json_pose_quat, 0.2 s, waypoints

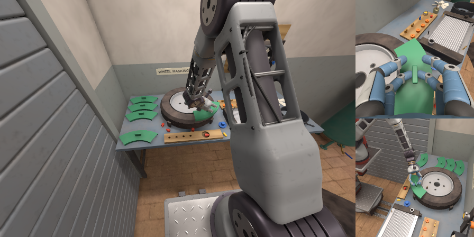R 816 -101 168, 44 -63 -64, -82 -57 0, 30, tips 18 -23 147, 18 23 147, -18 11 144, -18 -11 144. Base. Camera 236 181 681, 69 -8 -72, -11 -99 0
{"arm": {"position": [0.816, -0.101, 0.168], "rotation": [0.196, 0.803, -0.418, 0.376], "gripper": 0.030, "thumb": [0.018, -0.023, 0.147], "index": [0.018, 0.023, 0.147], "middle": [-0.018, 0.011, 0.144], "ring": [-0.018, -0.011, 0.144]}, "base": [0.000, 0.000, 0.000]}

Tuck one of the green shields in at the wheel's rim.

{"arm": {"position": [0.811, -0.105, 0.171], "rotation": [0.197, 0.803, -0.419, 0.376], "middle": [-0.018, -0.013, 0.131], "ring": [-0.018, 0.012, 0.130]}}
